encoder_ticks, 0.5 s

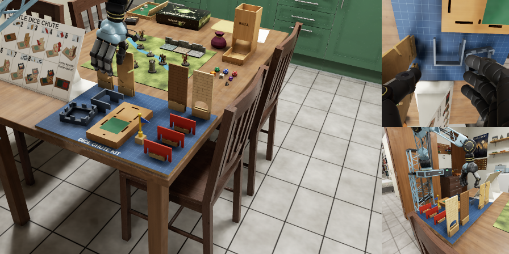R joints 45 52 50 95 -37 56 -157, 743 -104 198, -5 15 -99, -99 10 6, 74, tips 0 -55 176, 30 42 178, 0 43 178, -30 42 178. Torso joints 540. Base. Camera -424 -832 855, 78 27 -57, 35 -93 5
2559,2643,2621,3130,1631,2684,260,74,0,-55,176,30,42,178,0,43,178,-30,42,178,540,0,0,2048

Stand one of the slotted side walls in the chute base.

2478,2642,2601,3003,1628,2818,258,41,0,-36,176,30,27,178,0,26,179,-30,27,178,540,0,0,2048
